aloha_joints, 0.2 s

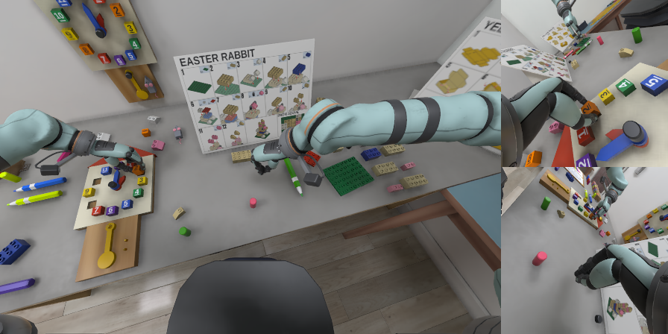R joints 94 62 -79 128 90 -53 32, 418 -33 846, 0 0 -100, 27 96 0, 0, tips 11 36 104, 18 42 106, 3 42 105. L joints 39 89 -38 98 156 -72 -52, 450 338 797, -12 -17 -98, -25 96 -14, 9, tips 13 -23 104, 13 -52 105, 5 -38 53. Torso joints 144. Base. Head 0 45. Camera 206 1 1234, 50 0 -87, 0 -100 0
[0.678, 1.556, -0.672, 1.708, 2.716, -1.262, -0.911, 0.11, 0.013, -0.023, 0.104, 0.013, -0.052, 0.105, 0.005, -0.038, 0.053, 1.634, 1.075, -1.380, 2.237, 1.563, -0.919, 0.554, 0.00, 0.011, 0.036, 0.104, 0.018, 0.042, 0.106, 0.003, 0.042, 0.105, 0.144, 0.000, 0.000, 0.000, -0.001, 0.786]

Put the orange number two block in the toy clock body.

[0.674, 1.551, -0.673, 1.703, 2.713, -1.260, -0.916, 0.00, 0.013, -0.031, 0.102, 0.014, -0.045, 0.103, 0.005, -0.037, 0.053, 1.634, 1.075, -1.379, 2.237, 1.563, -0.919, 0.554, 0.01, 0.012, 0.039, 0.102, 0.018, 0.040, 0.104, 0.003, 0.042, 0.104, 0.144, 0.000, 0.000, 0.000, -0.003, 0.786]
